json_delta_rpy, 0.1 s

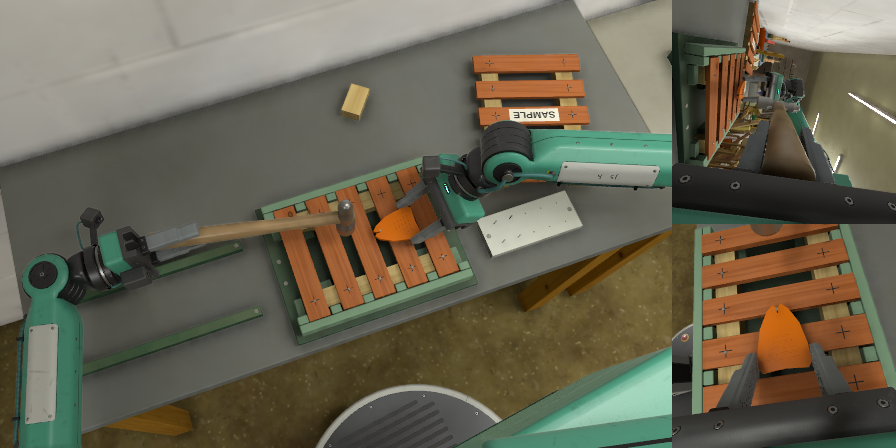R 469 -149 66, 8 59 -80, 99 -13 0, 55. L 566 180 163, -13 -99 3, 2 3 100, 32. Base. Camera 198 132 1060, 30 -16 -94, -45 -89 0

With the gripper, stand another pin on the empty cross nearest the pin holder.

{"right": {"position": {"x": -0.2, "y": 0.4, "z": -2.2}, "rotation": {"roll": -0.1, "pitch": -0.2, "yaw": 0.0}, "grip": 0.59}, "left": {"position": {"x": -1.7, "y": 6.2, "z": -10.2}, "grip": 0.00}}
